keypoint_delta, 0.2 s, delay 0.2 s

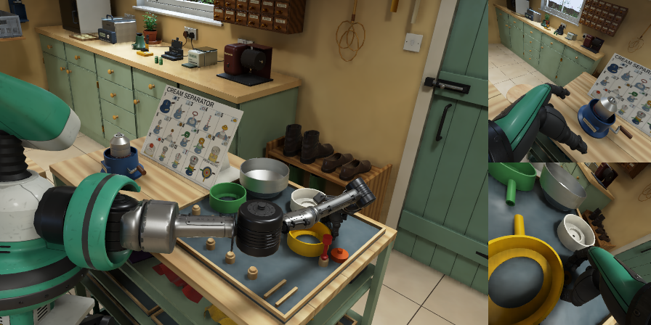R 290 716 984, -1 100 0, -14 -1 99, 43, tips 15 18 124, 24 76 126, 6 75 125, -10 40 66, -22 39 59. L -608 567 1259, 81 57 11, 14 -1 -99, 96, tips 15 12 123, 23 -106 124, 6 -106 125, -10 -40 66, -21 -39 60. Base. Camera 738, 2 45 89, 100 -5 0

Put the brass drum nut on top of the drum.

R501503501498500507501501487t500505500i500494500m500495500r500500500l500500500 L501500500t500500500i499500500m500500500r500500500l501500501 B500500500
